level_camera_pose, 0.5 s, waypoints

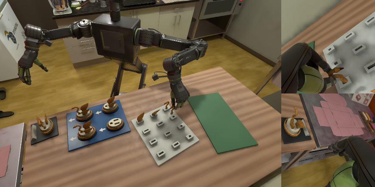R -550 531 615, -1 100 -1, -38 -1 -92, 96, tips 15 -12 123, 21 106 124, 4 106 125, -13 107 122, -28 104 102. L 189 607 476, 0 100 -1, -49 0 87, 0, tips 15 -38 125, 16 -57 126, 6 -44 66, -10 -42 59, -22 -40 53. Base. Camera 728, 1 73 68, 100 -2 0
R362633404499600499462499408096t500500500i500500500m500500500r500500500l500500500 L547652369500600499451500587000t500500500i500500500m500500500r500500500l500500500 B500500500

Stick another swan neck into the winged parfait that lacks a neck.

R362633404500600499462499408096 L518642366500600499455500589000t501494498i501507498r500500501l501500501
